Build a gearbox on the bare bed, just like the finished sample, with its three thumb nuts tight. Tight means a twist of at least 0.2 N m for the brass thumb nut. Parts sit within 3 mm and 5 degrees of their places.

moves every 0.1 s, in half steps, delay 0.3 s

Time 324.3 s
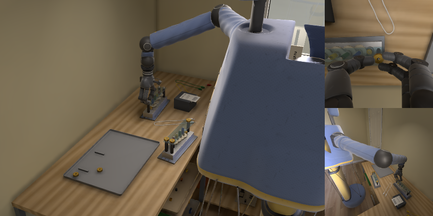C530 R479750709500600500455500411011t500479659i515517660m485509659e578617703

R503500495500544500500
R503500495500544500500
R503498495500546500500
R502498493500546500500
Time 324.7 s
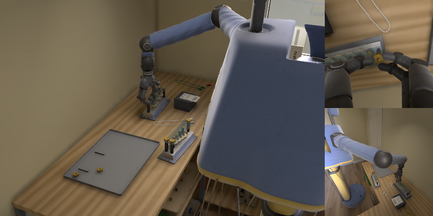C530 R479750709500600500431500427011t500479659i515517660m485509659e578618703

R502500493500546500500
R502498493500544500500e496506499
R502498493500544500500
R502500491500546500500
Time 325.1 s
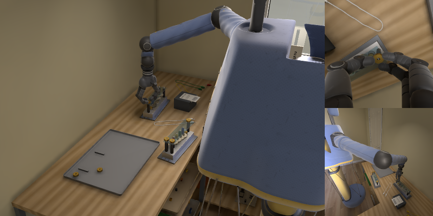C530 R479750710500600500413500450011t500479659i515517660m485509659e578619703

R502498491498544501500
R502498491498528501500
hold
hold
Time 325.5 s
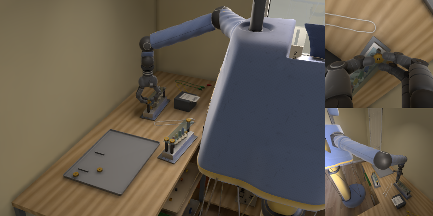C530 R480750710500600500401500485011t500479659i515517661m485509659e579620703

R501496498
hold
Ri500485491m500491495
hold
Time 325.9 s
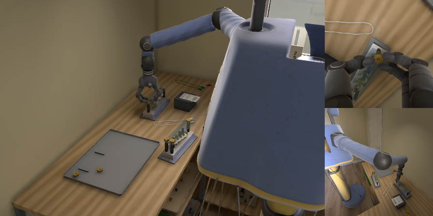C530 R480750710500600499401500489011t500479659i515517661m485509659e579621703

R501496498
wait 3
Rt500515492m500492496
R501498496t500508496i500493496m500496498
R500498492t500499500i500500501m500500501
R501500489t500498500i500502500m500502500
Rt500497500i500503500m500503500
Rt500496500i500505500m500505500
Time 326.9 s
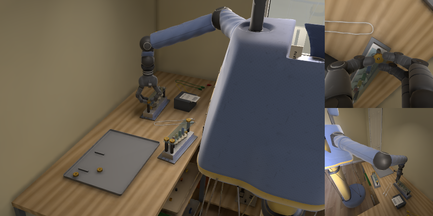C530 R480750710500600499401500489011t500479659i515517661m485509659e579621703

Rt500495500i500505500m500512501
Rt500498500i500502500m500515502
Rt500502500m500515502
Rm500506501
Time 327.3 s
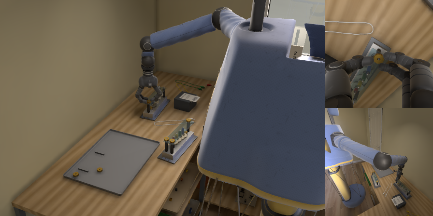C530 R480750710500600499401500489019t500475659i515521661m485512658e579621703

Ri500500499m500499500
hold
hold
Rt500501499
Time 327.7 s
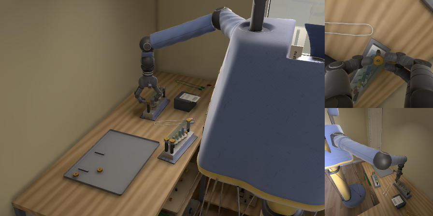C530 R480750709500600499401500489024t500476659i515522661m485524660e579621703

hold
R500496500502476501500t500501499
R501496502502442501500t500501500
R501496502500418500500
R500496500500410500500e485494500
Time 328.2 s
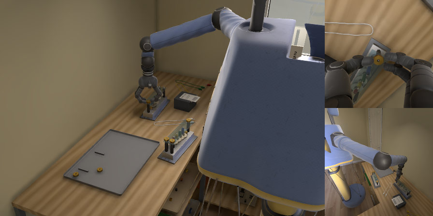C530 R480750709500600499401500489023t500476659i515522660m485522660e579621703

R499496498500408500500
R499494496502408499500
R501498498502410499500e487492500
R499496498500410500500
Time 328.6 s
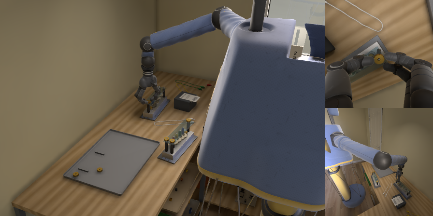C530 R480750710500600499419500441022t500477658i515522660m485522660e578620703

R501496498500410500500
R501496496500410500500
R501496496501410502500e490490501
R499496498501410502500
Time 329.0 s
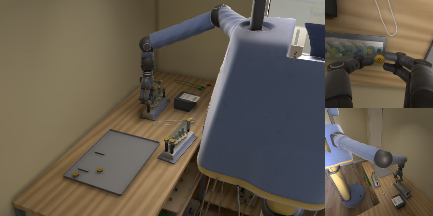C530 R479750710500600500473500404022t500477658i515522660m485522660e577617703

R501496498502410499500
R501496498502410499500
R499496496500410500500e491492498
R501496496500410500500
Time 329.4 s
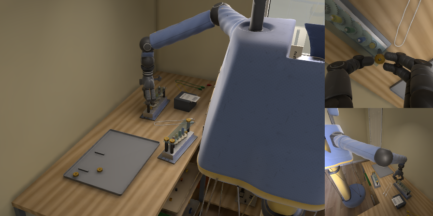C530 R479750710500600499538500407022t500477658i515522660m485522660e576615703

R499496496500432500500
R501496498500468500500
hold
hold
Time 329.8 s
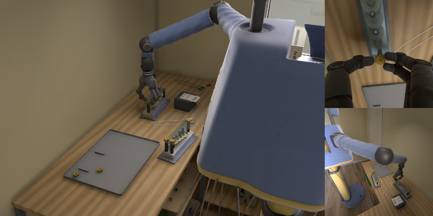C530 R479750709500600500590499456022t500477658i515522660m485522660e575613703

Ri500499500
R503496495t500504500i500495500m500495500
R504494493
R504494493t500504500i500495500m500495500
Rt500499500i500495500m500495500
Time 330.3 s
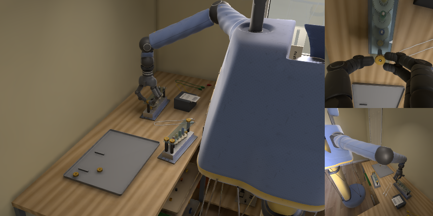C530 R479750709500600500593499463021t500477659i515522660m485522660e575613703

Ri500501500m500495500
Ri500501499m500495500
Rt500503498i500497499m500499499
Rt500508496i500493497m500495497
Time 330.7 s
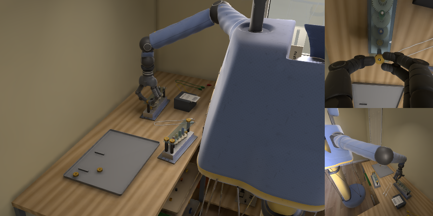C530 R480750709500600500593499463015t500479659i515517661m485515660e576613703

Rt500508496
R501498498500502500500t500509496i500492497m500494496
R501498498500516500500t500510495i500491496m500493495
R501498498501532502500t500511494i500489495m500491494e496504501
R501498498501540502500t500513494i500488495m500490494
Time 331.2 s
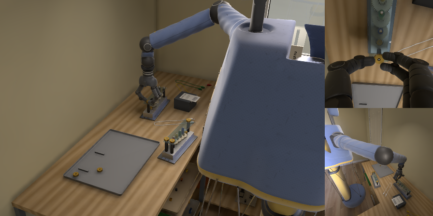C530 R480750709500600500593499463014t500480658i515517660m485514660e576613703

R501498496500542500500t500514493i500487494m500488493
R501498496500542500500i500487493m500486492
R501498496500542500500i500488493
R501498496500544500500
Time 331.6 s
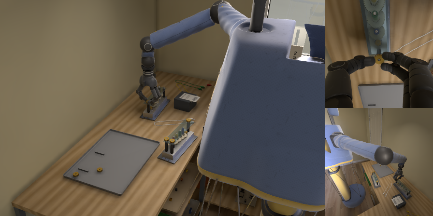C530 R480750709500600500582500443013t500480658i515516660m485516661e576613703

R501498496500542500500
R498498494500526500500
hold
R498498494
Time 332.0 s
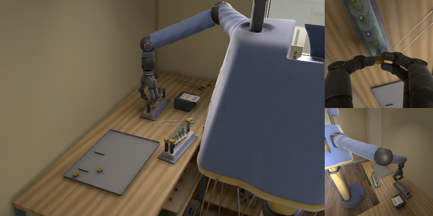C530 R480750709500600500565500424013t500480658i515515660m485516661e577614703

hold
R501496498500500500500
hold
hold
hold
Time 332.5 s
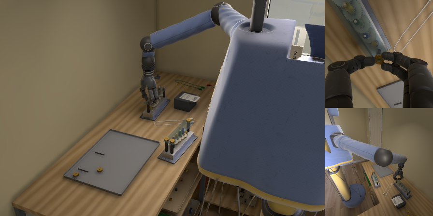C530 R480750709500600500557500418013t500480658i515515660m485516661e577615703

R501496498500500500500
Rt500514494i500488492m500485491
hold
hold
Rt500513494
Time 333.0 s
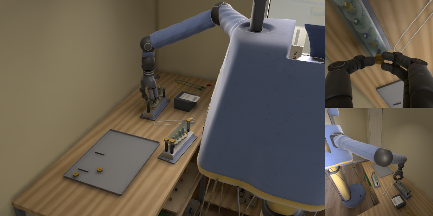C530 R480750709500600500558500419013t500480658i515515661m485516661e577615703

R501498496500502500500t500506497i500494496m500492496
R498498494499506498500t500499500i500501500m500499500
R498500494t500498500i500502500m500502500
Rt500497500i500504500m500503500
Rt500496500i500505500m500505500
Rt500491501i500512501m500510500
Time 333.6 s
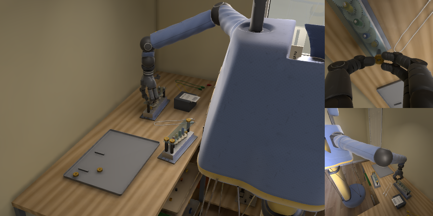C530 R480750709500600500556500417013t500480658i515515661m485516661e577615703

Rt500493500i500510500m500509499
hold
Rt500499500
hold
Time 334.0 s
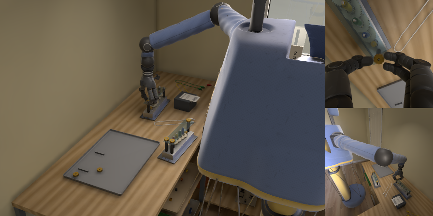C530 R480750709500600500556500417030t500472658i515525661m485525661e576615703

R501496498
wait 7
R501486498
R501468498
R495460485
R488464466
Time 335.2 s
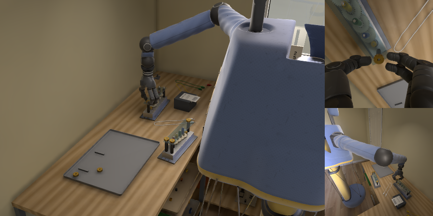C530 R480750709501600500556500417034t500471658i515528660m485528660e577615703

R475476437500506500500
R460488408500514500500e457504496
R451498383500522500500e438508493
R445502372500526500500e428512490
